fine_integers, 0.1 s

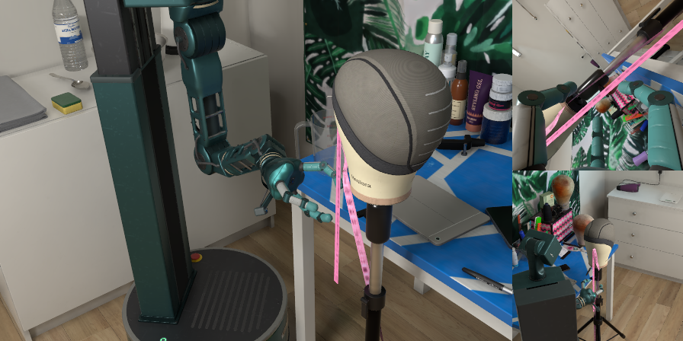R 410 -353 125, 80 -58 -14, 53 80 -29, 73, tips 0 -44 152, 39 22 153, -39 23 153. Camera 480 -1400 833, -17 84 -51, 98 16 -6
40997,-35310,12525,2845,17363,-6837,7317,0,-4449,15216,3888,2245,15253,-3920,2263,15261

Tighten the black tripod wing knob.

41897,-34208,12256,2905,17272,-8305,7328,0,-4448,15212,3875,2210,15291,-3945,2236,15254
